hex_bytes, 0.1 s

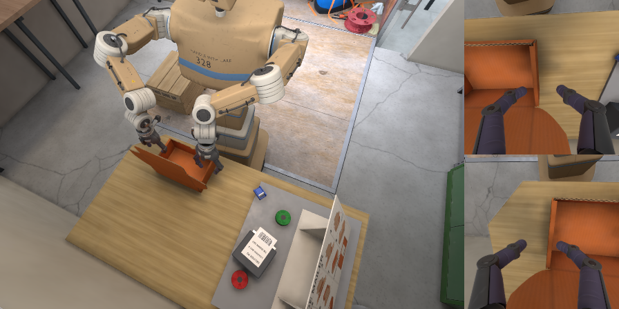R -364 865 464, -9 99 4, 90 10 -42, 50, tips 0 -33 146, 0 33 147. L -131 858 361, -8 98 -17, 91 0 -42, 49, tips 0 33 146, 0 -33 146. Base. Camera 1833, -4 90 44, 100 4 0

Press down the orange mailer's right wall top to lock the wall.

7FE7B781C8008008009AF80080080080080080080D82A83A7A87E77FC9BF800800800800800800800800800
